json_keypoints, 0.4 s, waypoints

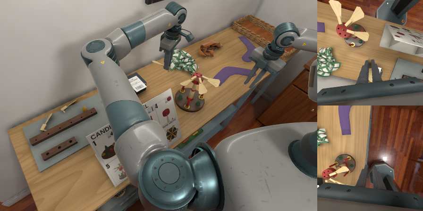R 498 -289 295, 1 1 -100, -89 -45 -1, 19. L 660 85 289, -1 0 -100, -79 62 1, 11. Base. Camera -1 299 885, 57 -17 -80, -18 -98 9
{"right": {"points": [496.8, -289.8, 415.1, 515.3, -280.0, 295.4, 480.7, -297.6, 294.9]}, "left": {"points": [661.6, 84.7, 408.6, 648.1, 94.0, 288.7, 672.3, 75.0, 288.4]}, "base": [0.0, 0.0, 0.000]}

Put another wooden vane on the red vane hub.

{"right": {"points": [496.5, -290.3, 415.0, 515.0, -280.5, 295.3, 480.5, -298.1, 294.8]}, "left": {"points": [665.6, -63.8, 397.1, 657.6, -58.0, 277.0, 674.5, -69.4, 277.1]}}
